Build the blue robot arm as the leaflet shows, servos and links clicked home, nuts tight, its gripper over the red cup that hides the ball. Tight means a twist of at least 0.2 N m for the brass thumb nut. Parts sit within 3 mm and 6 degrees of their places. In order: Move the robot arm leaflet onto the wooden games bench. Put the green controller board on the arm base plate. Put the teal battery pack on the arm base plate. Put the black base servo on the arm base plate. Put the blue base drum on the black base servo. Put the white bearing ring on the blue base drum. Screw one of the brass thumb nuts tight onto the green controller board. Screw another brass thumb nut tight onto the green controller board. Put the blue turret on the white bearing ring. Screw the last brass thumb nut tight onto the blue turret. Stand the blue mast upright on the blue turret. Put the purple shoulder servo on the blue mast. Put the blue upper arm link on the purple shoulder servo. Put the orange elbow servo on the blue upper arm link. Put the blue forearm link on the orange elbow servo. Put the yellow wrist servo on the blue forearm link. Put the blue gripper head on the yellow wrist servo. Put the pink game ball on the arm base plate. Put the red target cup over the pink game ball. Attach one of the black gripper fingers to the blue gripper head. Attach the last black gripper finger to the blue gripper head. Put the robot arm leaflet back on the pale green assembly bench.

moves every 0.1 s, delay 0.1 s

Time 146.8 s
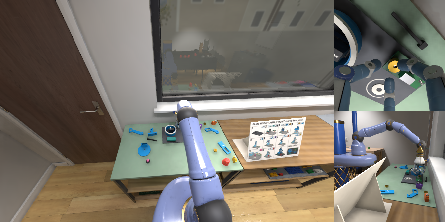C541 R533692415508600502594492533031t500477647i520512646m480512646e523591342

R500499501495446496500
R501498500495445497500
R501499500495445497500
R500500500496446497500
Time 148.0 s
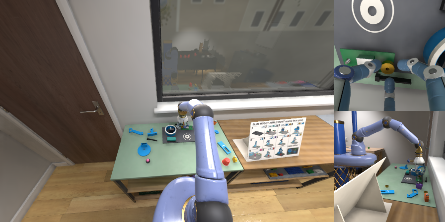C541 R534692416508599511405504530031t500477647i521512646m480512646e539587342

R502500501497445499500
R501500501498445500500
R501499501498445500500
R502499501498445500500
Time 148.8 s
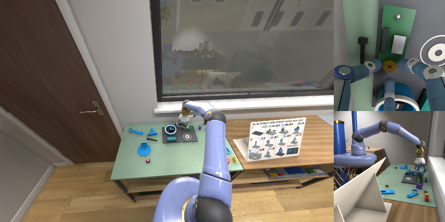C541 R535692417495600505479504402031t500477647i521512646m480512646e556595342

R500511500500489501500
hold
R500502500500500500500
hold
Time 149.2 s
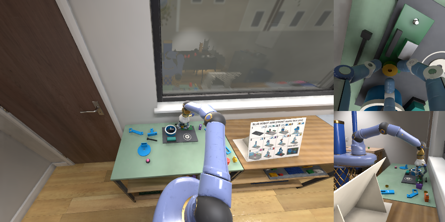C541 R535695417494600503498503400030t500477647i519512646m480512646e557600343

Ri502499501
Rt500503500i500498501m502498500
Rt500505500i495496501m504497500
Rt500505500i497497500
Rt500505500i502500500m504498500
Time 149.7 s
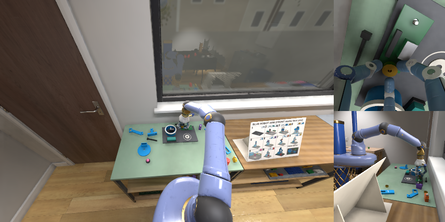C541 R535695417494600503498503400026t500479647i518511647m482511646e557600343

R500501500500504500500t500500499m504498500
R500501500500523500500t500502499i498498499m501500500
R500500499500543500500t500506497i492494497m505497497
R499500499501552500500t500510496i487493495m509494495
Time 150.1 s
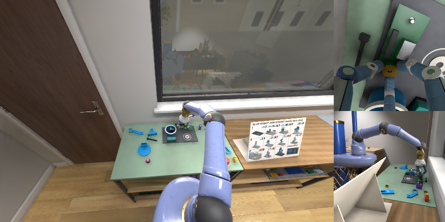C541 R535695417495600504483503402023t500480647i518511646m485509647e556599343

R500500500501554500500t500511495i487493494m511492493
R500500500500555501500m510492494
R500500499500555501500
R499499499500555500500
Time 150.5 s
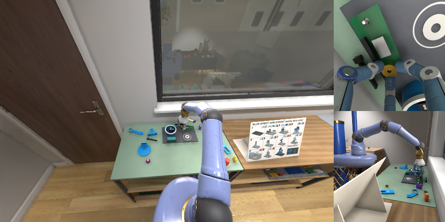C541 R535695417499600508417503444019t500482646i516510646m487509646e551593343

R499500499500554500500
R499500499500554501500
R500500499500555501500
R500500499500555500500
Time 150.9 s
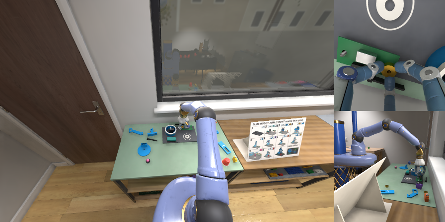C541 R535695417505600507406502533019t500482646i515510646m485509646e540591343

R499500499500555500500
R499500500500555501500t500510496i490493495m511491494
R499500499500555501500
R499500499500555500500
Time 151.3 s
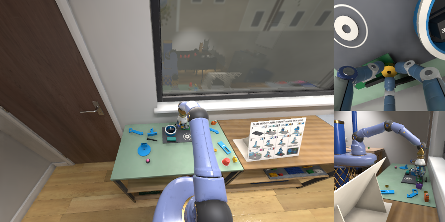C541 R535695417508600503452501587019t500482646i514510646m485509646e535593344

R500501499500555500500m509489494
R500501499500555501500m506486494
R500500499500555501500
R500501499499555501500
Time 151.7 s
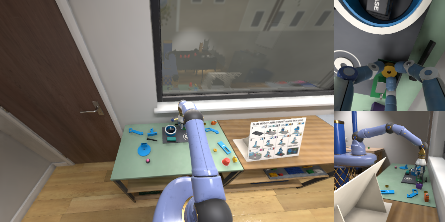C541 R535695417507600498532500595019t500482646i514510646m487511646e531598345

R499501499499555501500i490495495m505484494
R499502499500555501500
R499502499500555500500
R500501500500556500500i489491494m510492495
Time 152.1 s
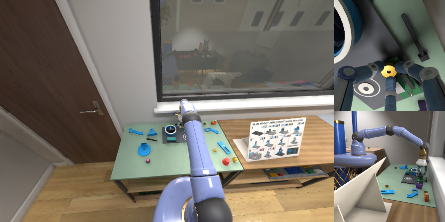C541 R535695417502600494591501541019t500482646i514511646m487510645e530601346

R503501506497561504500
R501505504499501501500i479482490m505502499 B500500500
R502506499497502500500t500501501i492493496m502501500 B500500501
Rt500502500i497498499m503499499
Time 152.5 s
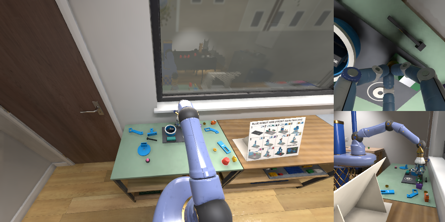C541 R533692417504600504598495519000t500491643i507504642m493503642e524592344

Rt500503499i496498499m505498498
Rt500504499i495497498m505498498
Rm505498498
R500500500t500502499i496498498m504499498
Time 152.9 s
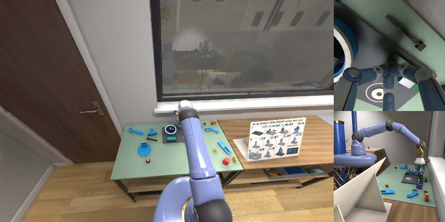C541 R534693417505600504598494519000t500492643i506504643m493503642e525592343

R500496500t500496500i502501500m499502500
R501494500t500489502i510506503m491506503
R500494501498501500500t500486503i514508504m487508504
R500497501
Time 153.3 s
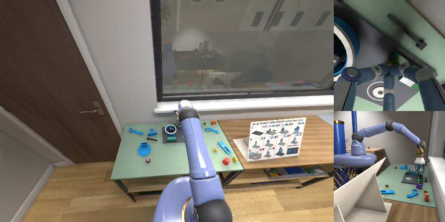C541 R534692416505600503598494519006t500487644i509505643m491505643e525592343

hold
Rt500498500
R500498501m499501500
R500496501
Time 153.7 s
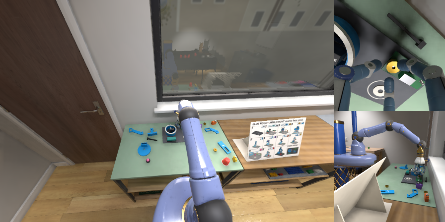C541 R534692416505600503598494519030t500477647i520512647m480511647e525592343

R500496501498493500500
R500499501497472499500
R500503500496454499500
R500501500496447499500
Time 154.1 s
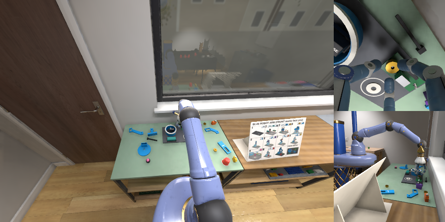C541 R534692416506600501584494554031t500477646i520512647m480512646e527592343

R500499500497446499500
R500499500498446499500
R501499500498446499500
R501499500498446498500
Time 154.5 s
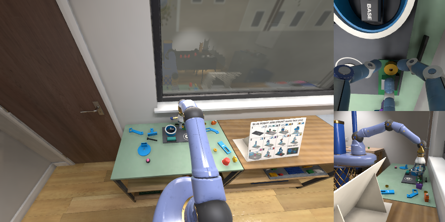C541 R534692417507600502527496596031t500477646i520512647m480512646e530591343

R500499500498446499500
R500499500497446499500
R501500500497446499500
R501500500498447499500
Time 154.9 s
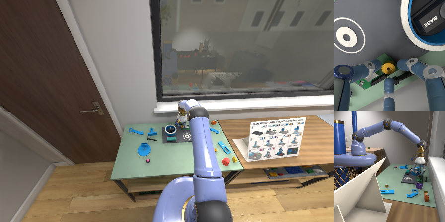C541 R534691417507600504448500585031t500477646i520512647m480512646e535590343

R501500500499447499500
R501499500499446500500
R501499500498446500500
R501500500498446499500
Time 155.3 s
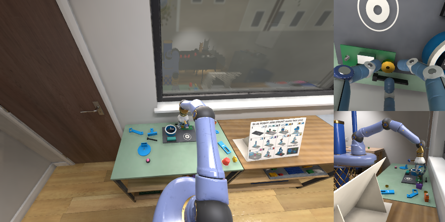C541 R535691417504600506402503521031t500477646i520512647m480512646e542590343

R500500501499446499500
R501499500499446500500
R501499500499446500500
R501500501499447500500
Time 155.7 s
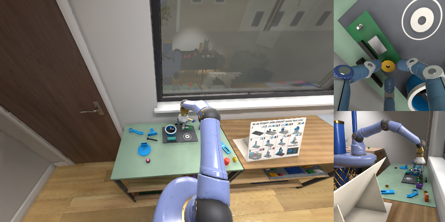C541 R535691417501600505418504443031t500477646i520512647m480512646e548592343

R501500501499446500500
R501500500499446500500
R501502500500455500500
R500508500500475500500
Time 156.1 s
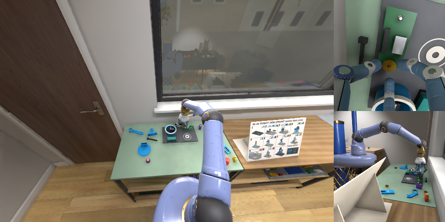C541 R535692417498600502484502401031t500477646i520512647m480512646e553596343

R500510500
R500506500
R500502500
hold
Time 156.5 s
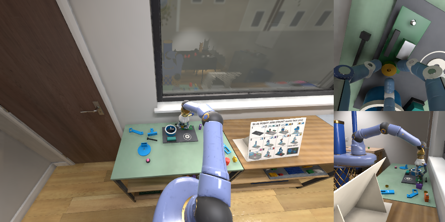C541 R535695417498600502498502400030t500477646i519512646m480512646e554599344

hold
Rt500504500i497497500m504498500
Rt500505500
Ri496497500m504498500
Rt500499500i496498500m504498500
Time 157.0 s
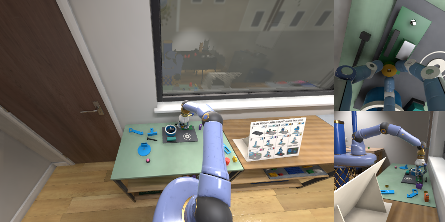C541 R535695417498600502497502400024t500480647i517510646m483510646e554599343

R500500500500509501500t500499500i501500500m504498500
R500500500500530501500t500503499i498499499m501499499
R500500499500547500500t500507498i493496497m506496497
R499500499500554500500t500510496i488494494m510493494
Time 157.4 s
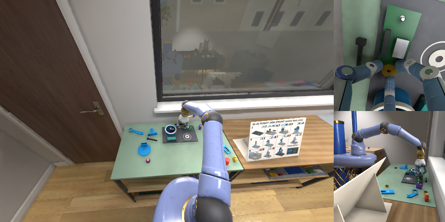C541 R535695417498600503468502405022t500480647i517509647m485510647e554598343

R499499500500554500500t500510496i486493493m512492493
R500499500500554500500i487495494m511493494
R500500500500554500500
R500500500500555501500
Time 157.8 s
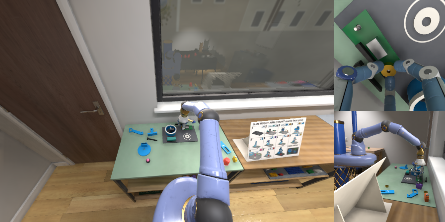C541 R535695417501600504409503459020t500481646i516508646m486509646e549595343

R500500499500555501500
R500500499500555500500
R500500499500555500500
R500500499500554500500
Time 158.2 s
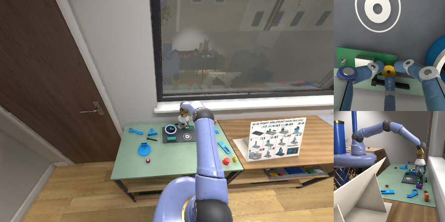C541 R535695417503600504408501540020t500482646i515509646m485510646e542593344

R500500499500554500500
R500500499500554500500
R500500499500555500500
R500500499500555501500
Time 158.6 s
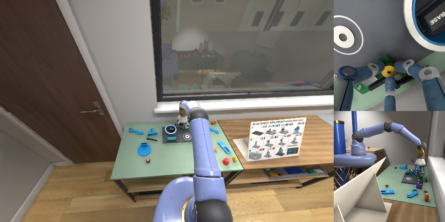C541 R535695417505600502466500594020t500482646i515509646m485510646e536594344

R500500499500555501500
R500501499500554500500
R501501499500554500500i486494493m510490494
R500500498500555500500
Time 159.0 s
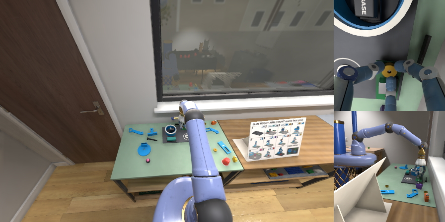C541 R535695418504600499546499589019t500483646i516508646m487513646e532596345

R500501498500555501500i485496493m506487495
R500501498500555501500
R500501498500554501500
R500501498500555501500
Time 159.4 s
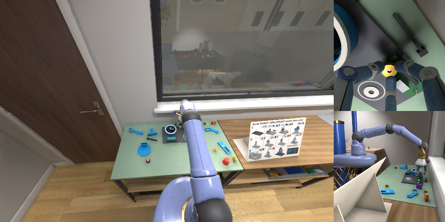C541 R535695417502600499596499528020t500485645i517514647m487512646e529598346

R502501505497559503500i483486491m509492495
R506501509494563506500m505500498
R502502503500501500500m502501499 B500500501
R502508498497503500500i488491494m501500500 B500501501
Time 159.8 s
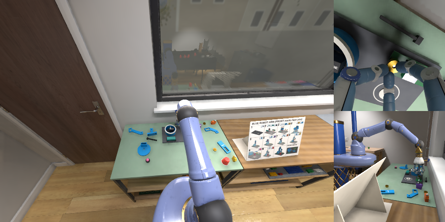C541 R532692417503600509600497502003t500490643i510507643m494503641e522589342

Rt500502500i496497499m502499500
Ri496498499m503499500
Rt500503499i495497498m504499499
R500501499i495498498m503499499
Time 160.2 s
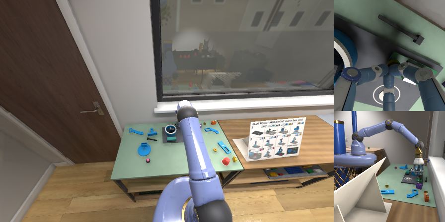C541 R534693416505600508600495501000t500490643i507503642m494502642e523589342

R500498499t500497500i501501500m498502501
R500495500t500490502i509506503m490507503
R500495500t500487503i513508504m487509504
Rm488507503
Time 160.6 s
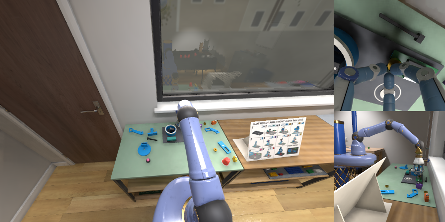C541 R534692415504600507600496500012t500484645i511506644m489506644e523589342

Ri507504502m493504502
hold
hold
R499497501
R500497501498494500500
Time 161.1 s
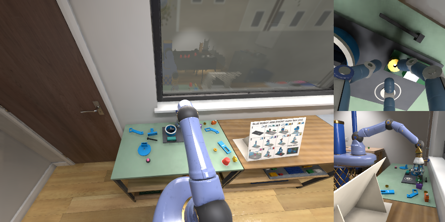C541 R534692415504600506600496500030t500477646i520512647m480512647e523589342

R500499502497476498500
R500503501496458497500
R500502501496451497500
R501499500496451497500
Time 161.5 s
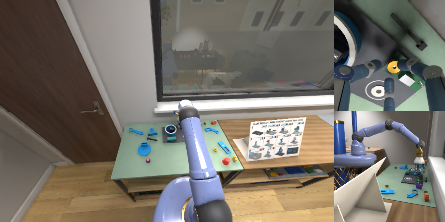C541 R534692416505600505594494534031t500477646i520512647m480512647e525590342

R501498500496451497500
R501499501497451498500
R501500501497451499500
R501500501497451499500
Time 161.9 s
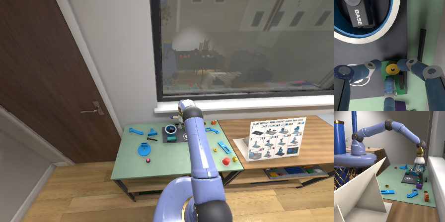C541 R534692416507600503545494589031t500477646i520512647m480512647e530590343

R501500501498451499500
R501499501498450499500
R501499501498450499500
R501500501498450499500
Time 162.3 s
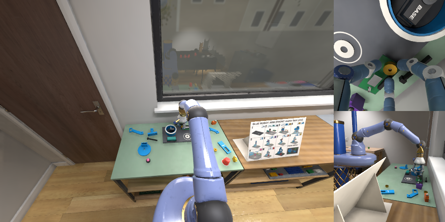C541 R535692417506600504472498596031t500477646i520512647m480512647e535590343

R501500501498451500500
R501501501498457500500
R501506501499475500500
R500509500
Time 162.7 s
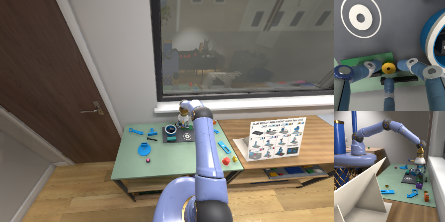C541 R535692417504600505416501554031t500477646i520512647m480512647e541591343

R500506500
hold
hold
Ri499499500m501500500
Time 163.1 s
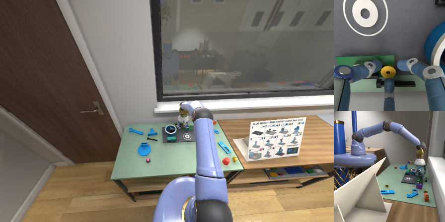C541 R535695417504600505413501548030t500477646i520512647m480512647e541593344

Rt500504500i495497500m504498500
hold
Rt500504500i495497500m504497500
Rt500504501i495497500m501500500
Rt500502499i497498498m504498498
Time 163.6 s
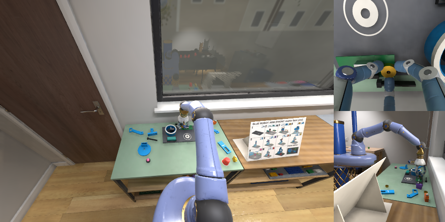C541 R535695417504600505413501549022t500481647i515509647m482510647e541593344

Rt500505497i493496496m508495496
Rt500506496i492496495m510494495
hold
R500500500500515500500
R500500500500535500500
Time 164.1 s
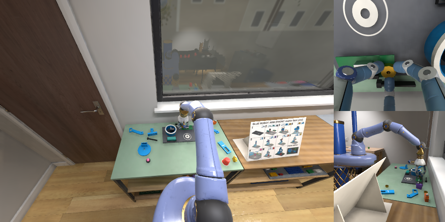C541 R535695417504600505413501549020t500482646i514508646m483510646e541593344

R500499500500546500500
R500500499500549501500t500506497i491496495m509493495
R500500499500550501500t500507497i489495494m511492494
R500499499500550500500t500507497i488495494m511491494
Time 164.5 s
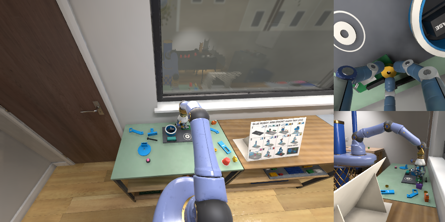C541 R535695417505600502457500590020t500482645i515508646m484511646e537594344

R500499499500550500500m510490494
R501500499500550500500i487497494m508486494
R501500498500549500500m507485494
R501500498500549500500i486498494
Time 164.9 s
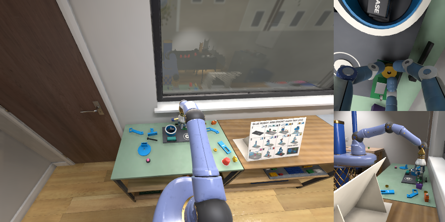C541 R535695418505600499531499595019t500483645i516507646m486513646e532596345

R501500498500550501500m506484494
R501501498500551501500
R500501497499551501500
R500501497499549501500t500508497i485498494m504484495
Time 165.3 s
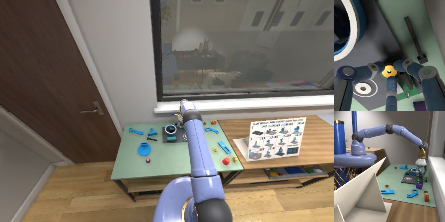C541 R535695418503600498588499548019t500482645i516507646m487513645e530598345

R501500500499538501500t500506498i486492493m508489495
R504500505495522503500t500502499i481489491
Ri478487490m504502499
R501501501500500500500 B500500500
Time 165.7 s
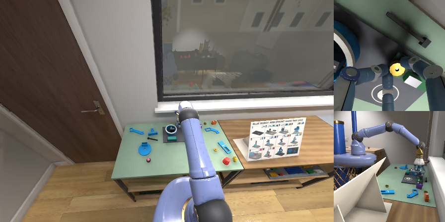C541 R534694416505600503599495511015t500490643i525513649m492502641e525593344

R500504500499500499500t500501500i487493494m503500500 B500500500
hold
Rt500502500i496498499
R500500499t500503499i495498498m504499498
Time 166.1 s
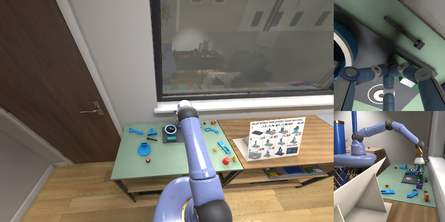C541 R533693417506600506599494513000t500490643i506503642m493502642e524591342

Rt500503499i495498498
R500496500t500499501i499500500m501501500
R500493500t500492503i507505503m493505503
R500493500t500487503i513508504m488509504
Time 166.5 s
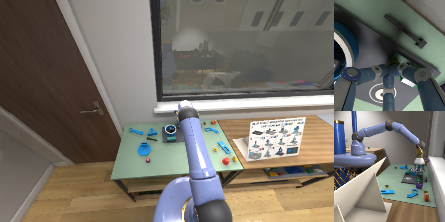C541 R534693416505600505599495512000t500490643i506503643m493503642e525591342

Ri513508503m488508503
Rm492505502
hold
hold
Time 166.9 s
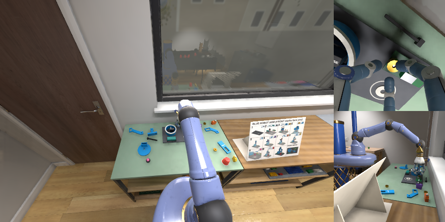C541 R534691416505600505599494512028t500477646i519511646m481511646e524590342

R500498500
R500497501499499500500
R501500502498492501500
R502503503496483502500
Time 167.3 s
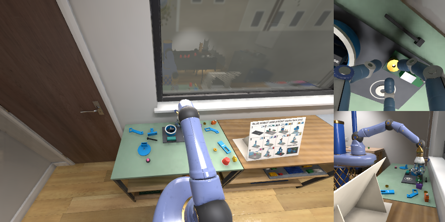C541 R534691416505600505599494513030t500477646i520512646m480512646e525590342

R505502502495478502500
R504499502496479502500
R502500501498486502500
R501503501
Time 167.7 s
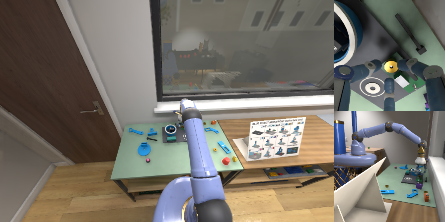C541 R535691417502600500591498541030t500477646i520512646m480512646e529594344

hold
hold
hold
hold
hold
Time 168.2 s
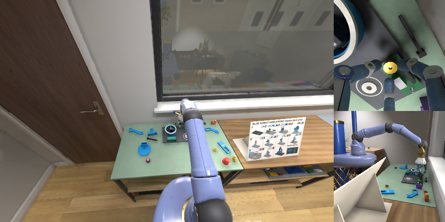C541 R535692418501600499589500545030t500477646i520512646m480512646e530595344

R499500499
R498500499
hold
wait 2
R500503500
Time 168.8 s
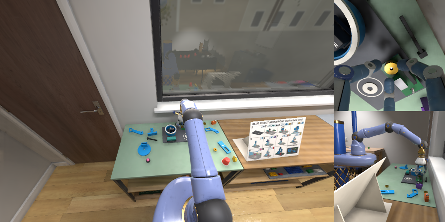C541 R535692417501600499589500545030t500477646i520512646m480512646e530595344

R500507500
R500507500
R500505500
R500503500
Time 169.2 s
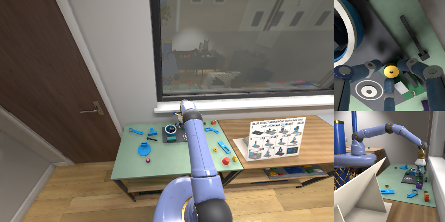C541 R535695417501600499589500545030t500477646i520512646m480512646e530597345

hold
hold
hold
R502500501t500505500i496498500m504498500
R504501502t500511500i491495500m509495500
